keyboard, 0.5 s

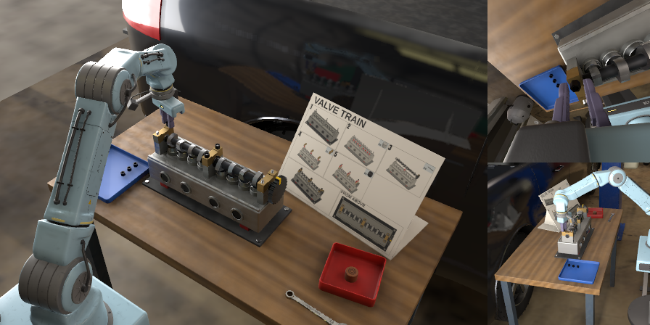R -233 838 1200, 1 100 1, 67 0 -74, 21. Base. Camera 1030, 0 64 77, 100 0 0

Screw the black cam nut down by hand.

> a2 s10 q60
